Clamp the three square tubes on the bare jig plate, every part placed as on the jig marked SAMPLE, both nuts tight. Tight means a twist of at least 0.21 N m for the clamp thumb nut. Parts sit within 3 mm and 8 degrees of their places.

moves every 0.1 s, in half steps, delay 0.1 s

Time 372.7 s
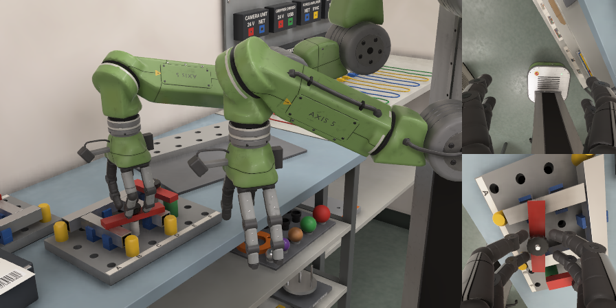C522 R449629509500600500444500583028t518478647i518522646m482525648r482478647e522572534 L505613452500600500473500596126t518574647i518426647m482426647r482574647e578575450

Rm500497499e504490501
hold
hold
hold
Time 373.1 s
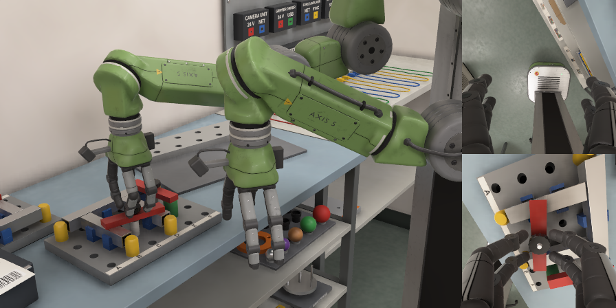C522 R449629509500600500444500583028t518478647i518522646m482522647r482478647e522572534 L505613452500600500473500596126t518574647i518426647m482426647r482574647e578575450

R502478501 L490494501500504500500t500494500i500506500m500506500r500494500
R504456505 L476488502500508500500t500489500i500511500m500511500r500489500
R507452527500506500500 L459488503500512500500t500488500i500512500m500512500r500488500
R510460553500514500500 L445492503500516500500t500491500i500511500m500511500r500489500
